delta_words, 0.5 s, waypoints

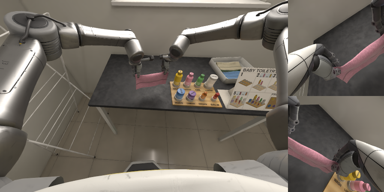R 146 485 583, 2 99 -15, -14 15 98, 3, tips 18 44 133, 24 63 135, 6 63 134, -11 60 132. L -41 487 554, 2 99 -15, 14 -15 -98, 2, tips 18 -44 133, 26 -61 135, 7 -63 135, -11 -56 132. Base. Head -4 52. Camera 690, 0 79 61, 100 0 0

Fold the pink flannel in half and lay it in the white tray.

R left 2 away 1 close 3t501513495i499491497m500497499r500501500 L left 3 down 1 away 1 close 2t501486495i498510496m500506498r500500500 B500500500
